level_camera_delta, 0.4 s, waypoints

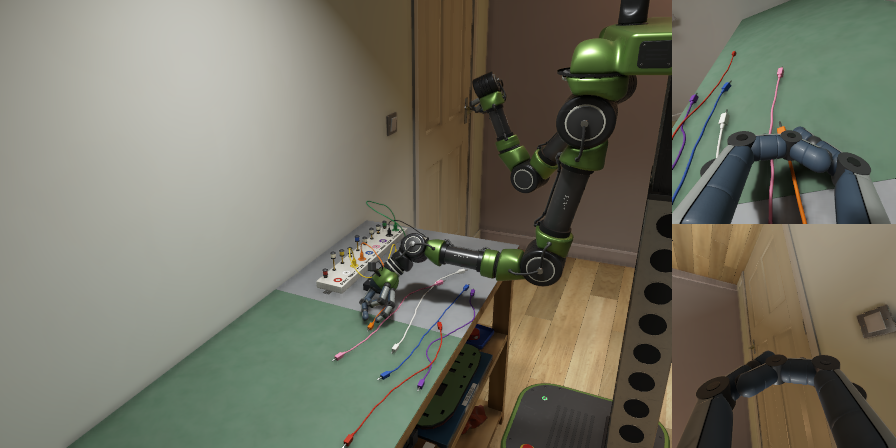R 530 411 2023, -16 53 83, -99 -9 -13, 0, tips 0 -17 145, 12 -21 97, -12 20 147. L 43 793 1230, -42 50 -76, -71 34 61, 0, tips 0 18 146, 12 21 97, -12 -20 146. Base. Camera 1624, -3 39 92, 100 7 0

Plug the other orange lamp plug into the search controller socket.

R500500500t500500500i500500500m500500499 L498517496500500500500t500500500i500500500m500500499 B500500500
